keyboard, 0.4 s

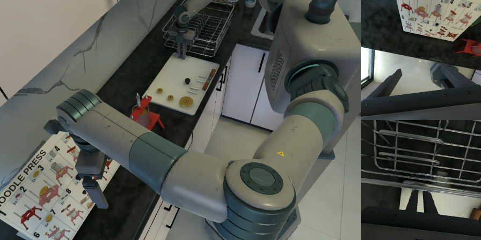R 10 1016 1306, 0 100 0, 93 0 -36, 14. L -183 661 349, 0 100 0, 6 0 100, 128. Camera 1891, 0 77 64, 100 0 0

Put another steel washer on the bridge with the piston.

R> a9 r65 s32 q2 x3
